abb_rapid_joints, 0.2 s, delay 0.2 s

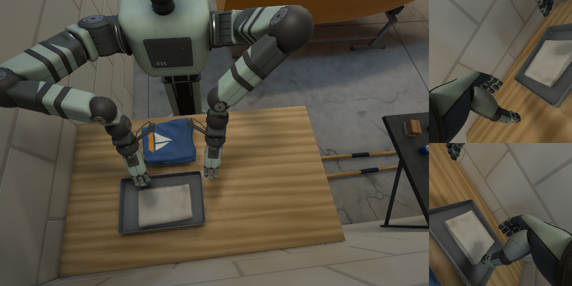R joints 109 40 74 126 68 27 -18, 470 -125 258, 1 0 -100, 98 18 1, 63, tips 12 2 104, 18 78 105, 3 78 105, -11 78 102. L joints 134 18 39 127 37 22 -3, 467 97 256, 1 -1 -100, -98 18 -1, 67, tips 12 0 105, 18 -79 106, 3 -79 106, -11 -79 102. Torso joints 841. Base. Camera 656 74 982, -35 7 -94, 10 99 3
T_ROB_R: MoveAbsJ [108.6,40.0,73.9,125.9,67.6,27.0,-17.6], vmax, fine, tool0;
T_ROB_R: g_MoveTo 63.2;
T_ROB_R: Set_thumb [12.5,1.8,104.5];
T_ROB_R: Set_index [17.6,77.7,105.3];
T_ROB_R: Set_middle [3.2,77.5,105.3];
T_ROB_R: Set_ring [-10.7,78.4,102.3];
T_ROB_L: MoveAbsJ [134.4,17.5,38.6,126.7,36.7,21.5,-3.3], vmax, fine, tool0;
T_ROB_L: g_MoveTo 66.6;
T_ROB_L: Set_thumb [12.4,0.4,104.7];
T_ROB_L: Set_index [17.9,-79.0,105.6];
T_ROB_L: Set_middle [3.4,-78.7,105.6];
T_ROB_L: Set_ring [-10.7,-79.4,102.2];
Set_torso [840.7];
Set_base [0.0,0.0,0.0];

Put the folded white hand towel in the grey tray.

T_ROB_R: MoveAbsJ [109.4,39.3,74.3,125.7,68.5,25.6,-16.6], vmax, fine, tool0;
T_ROB_R: g_MoveTo 80.6;
T_ROB_R: Set_thumb [12.4,-10.8,103.5];
T_ROB_R: Set_index [17.6,88.8,104.2];
T_ROB_R: Set_middle [3.2,89.5,105.3];
T_ROB_R: Set_ring [-10.7,90.4,102.4];
T_ROB_L: MoveAbsJ [135.2,18.8,38.8,127.1,37.4,20.4,-3.7], vmax, fine, tool0;
T_ROB_L: g_MoveTo 80.6;
T_ROB_L: Set_thumb [12.4,10.4,103.7];
T_ROB_L: Set_index [17.9,-89.0,104.6];
T_ROB_L: Set_middle [3.4,-89.7,105.5];
T_ROB_L: Set_ring [-10.7,-90.2,102.3];
Set_base [-0.1,0.0,0.0];
